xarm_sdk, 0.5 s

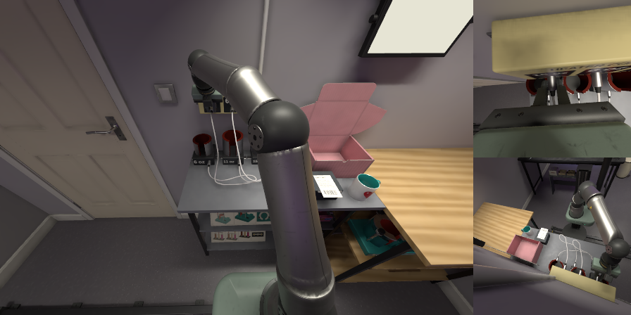R 666 249 1155, 48 0 -87, 0 -100 0, 17. Base. Head -1 43. Camera 16 149 1470, 73 -1 -68, -1 -100 0
arm.set_servo_cartesian([665.8, 248.9, 1155.5, -179.8, -29.0, 0.0])
arm.set_gripper_position(129)
base.move(0.0, 0.0, 0.0)
head.move(-0.8, 43.0)

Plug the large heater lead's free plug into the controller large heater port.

arm.set_servo_cartesian([665.8, 248.9, 1155.4, -179.8, -29.2, -0.1])
arm.set_gripper_position(229)
base.move(-0.1, -0.1, 0.0)
head.move(-1.0, 43.0)
